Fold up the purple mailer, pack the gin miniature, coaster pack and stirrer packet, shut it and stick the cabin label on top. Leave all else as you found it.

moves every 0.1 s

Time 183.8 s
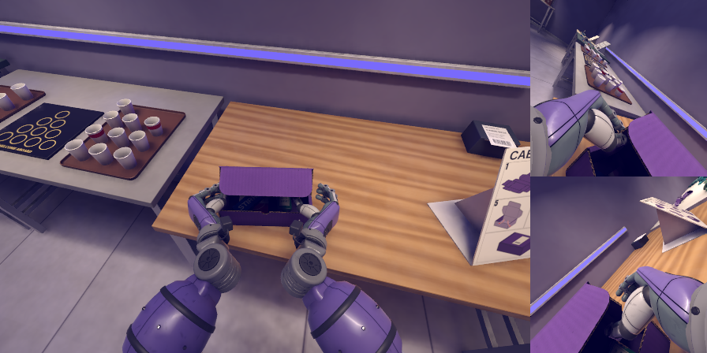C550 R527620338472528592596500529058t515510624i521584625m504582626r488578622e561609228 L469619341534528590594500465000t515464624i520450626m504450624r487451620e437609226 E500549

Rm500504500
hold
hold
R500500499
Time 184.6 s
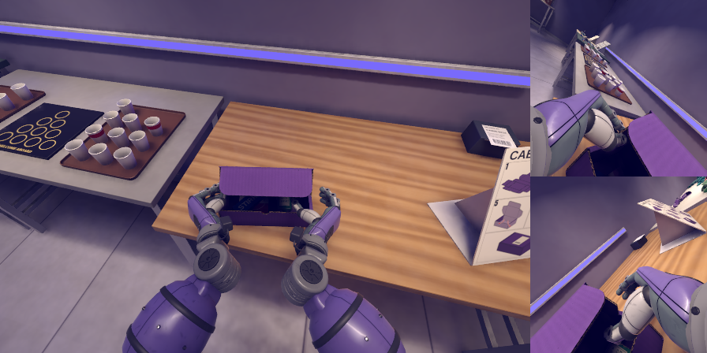C550 R527621334472528592596500529063t515508624i521586625m504586625r488586621e561608226 L469619341534528590594500465000t515464624i520450626m504450624r487451620e437609226 E500549

R503503474
R507500473499498499500e518494479
R517492482494488496500e545485486
R526484493488476493500e573472499
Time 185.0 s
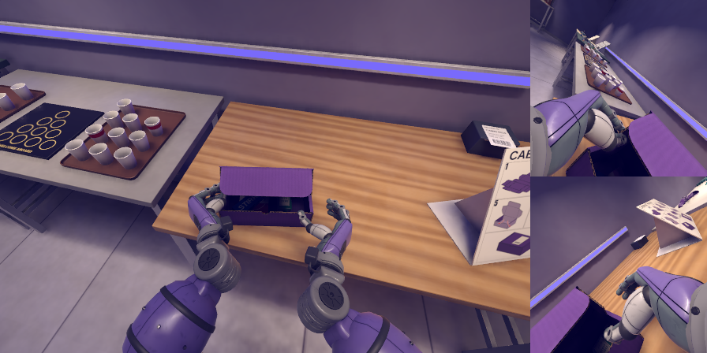C550 R531619325463534587592499539063t515508624i521586625m504586625r488586621e570606218 L469619341534528590594500465000t515464625i520450626m504450624r487451620e437609226 E500549

R528477499485469490500e590456514
R524474500484467488500e591440529
R515470505484468486500e577433542
R507467509484471484500e557434549
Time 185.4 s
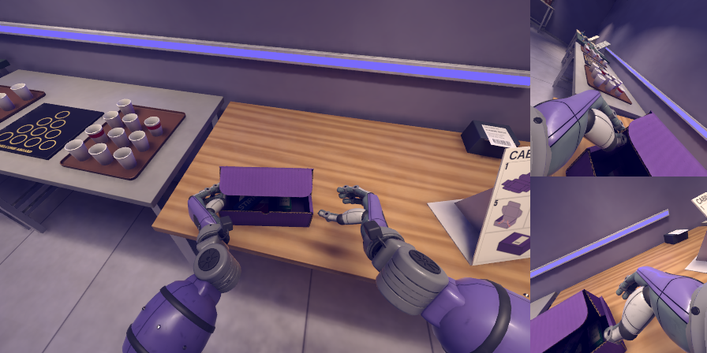C550 R538610325440559554566498575063t515508624i521586625m504586625r488586621e604585228 L469619341534528590594500465000t515464625i520450626m504450624r487451620e437609226 E500549

R500463513484473482500
R495461515485473480500
R490460518484473478500
R484462520484473477500
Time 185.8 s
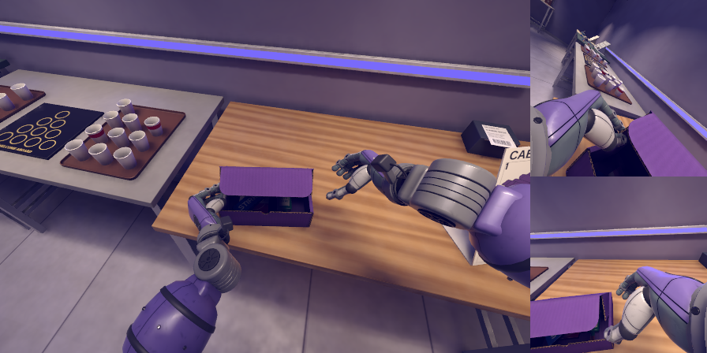C550 R536595329447583517534502594063t515508624i521586625m504586625r488586621e613565249 L469619341534528590594500465000t515464625i520450626m504450624r487451620e437609226 E500549

R471472521484476476500
R458483521484480475500
R446493523484483474500
R440502523487485474500
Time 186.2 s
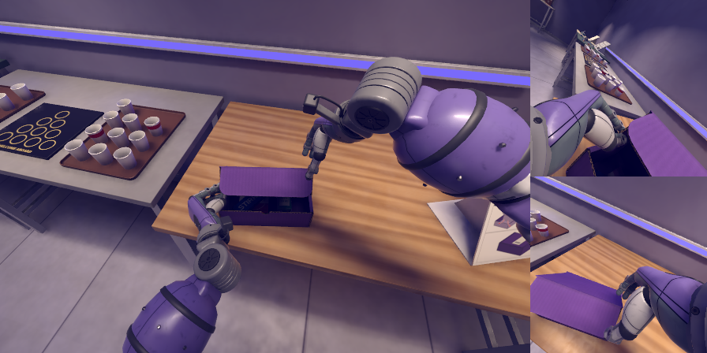C550 R519590337479597485510517598063t515508624i521586625m504586625r488586621e594564280 L469619341534528590594500465000t515464625i520450625m504450624r487451620e437609226 E500549

R440515521492489479500e426490552
R444524517497492484500e435494534
R466519511500496491500
R485509504
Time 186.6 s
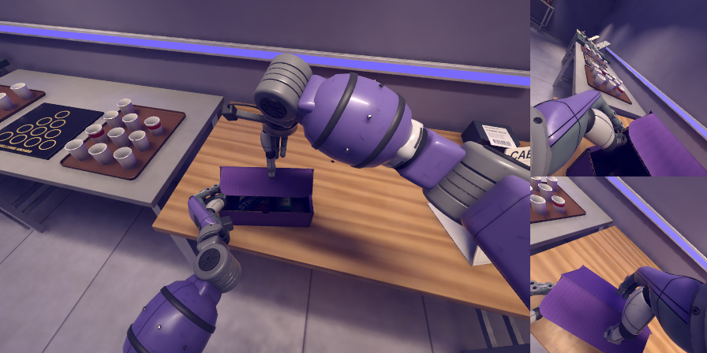C550 R502597343501598479504521598063t515508624i521586625m504586625r488586621e568561296 L470619341534528590594500465000t515464625i520450625m504450624r487451620e438609226 E500549

hold
R501501500
hold
hold
hold
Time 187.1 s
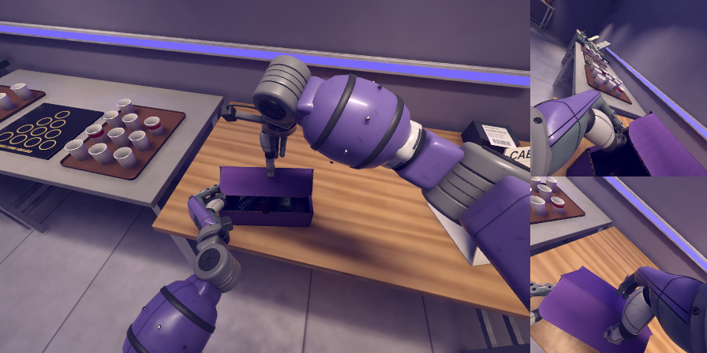C550 R502597343500598480504520598063t515508624i521586625m504586625r488586621e568561296 L469619341534528590594500465000t515464625i520450625m504450624r487451620e437609226 E500549

R500501501
hold
hold
hold
R502506500 Lt502494498i500504498
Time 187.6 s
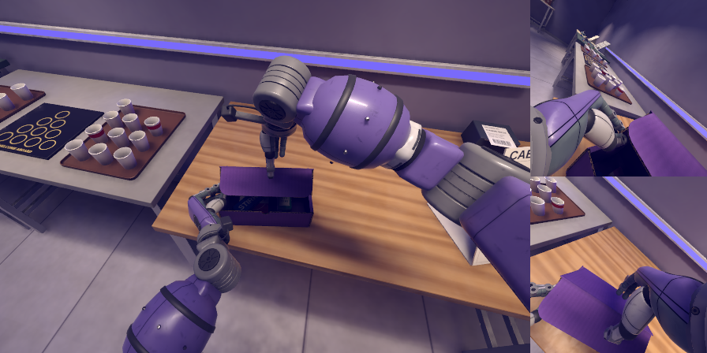C550 R502598343500598480504520598063t515508624i521586625m504586625r488586621e568561296 L469619341534528590594500465000t515464625i520450625m504450624r487451620e437609226 E500549

R503512500501500500500 L500500499t501500500i500499500m500501500
R503515499502500500500 L500500496t500501500m500499500r500499500
R502515499 L500501492t500501500i500498501m500498500r500498500
R502514499 L499502485t500501500i500495502m500496500r500497500
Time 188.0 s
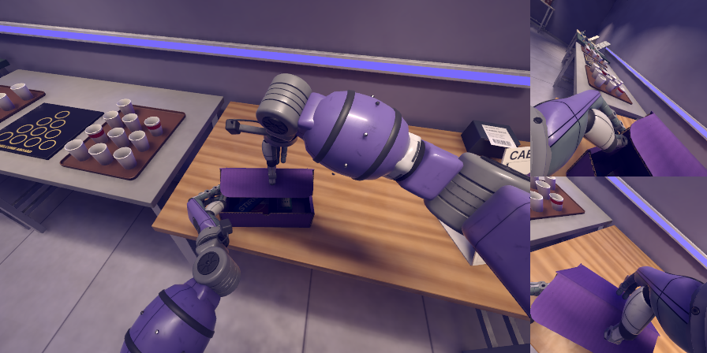C550 R503603343500598481504519598063t515508624i521586625m504586625r488586621e569564294 L469620339534528590593500465003t515467625i520450626m504449624r487450620e437609225 E500549

R503513499501500500500 L497503479t500502499i500495500m500496500r500496500
R502509499 L495502474t500507499i500488500m500490501r500488501
L489500473500501501500t500512499i500484500m500485501r500483501
L474497479496509504500t500510500i500484500m500486501e454485482
